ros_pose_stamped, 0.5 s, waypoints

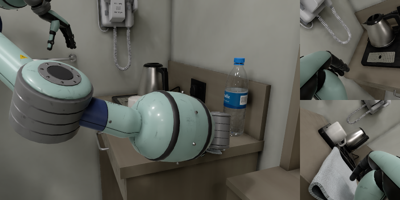R 430 -634 829, 57 4 -82, 63 62 46, 40, tips 15 8 124, 15 84 125, 7 43 74, -10 40 66. L 483 -84 1092, 0 0 -100, -100 0 0, 96, tips 15 12 123, 21 -106 124, 4 -106 125, -13 -107 122. Camera -191 -787 1135, 86 42 -27, 44 -90 0
right_pose: {position: {x: 0.4305, y: -0.6342, z: 0.8293}, orientation: {x: 0.410, y: 0.862, z: 0.144, w: 0.260}}
right_gripper: {position: 0.0402}
right_thumb: {thumb_x: 0.0150, thumb_y: 0.0085, thumb_z: 0.1244}
right_index: {index_x: 0.0150, index_y: 0.0842, index_z: 0.1254}
right_middle: {middle_x: 0.0066, middle_y: 0.0432, middle_z: 0.0739}
right_ring: {ring_x: -0.0098, ring_y: 0.0404, ring_z: 0.0658}
left_pose: {position: {x: 0.4826, y: -0.0839, z: 1.0920}, orientation: {x: -0.708, y: 0.707, z: 0.000, w: 0.001}}
left_gripper: {position: 0.0960}
left_thumb: {thumb_x: 0.0150, thumb_y: 0.0120, thumb_z: 0.1231}
left_index: {index_x: 0.0211, index_y: -0.1056, index_z: 0.1242}
left_middle: {middle_x: 0.0040, middle_y: -0.1062, middle_z: 0.1253}
left_ring: {ring_x: -0.0126, ring_y: -0.1069, ring_z: 0.1215}

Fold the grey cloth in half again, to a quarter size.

right_pose: {position: {x: 0.4269, y: -0.6390, z: 0.8260}, orientation: {x: 0.411, y: 0.863, z: 0.144, w: 0.256}}
right_gripper: {position: 0.0290}
right_thumb: {thumb_x: 0.0150, thumb_y: 0.0156, thumb_z: 0.1244}
right_index: {index_x: 0.0150, index_y: 0.0744, index_z: 0.1255}
right_middle: {middle_x: 0.0066, middle_y: 0.0436, middle_z: 0.0737}
right_ring: {ring_x: -0.0099, ring_y: 0.0397, ring_z: 0.0655}
left_pose: {position: {x: 0.4827, y: -0.0831, z: 1.0921}, orientation: {x: -0.708, y: 0.707, z: 0.000, w: 0.001}}
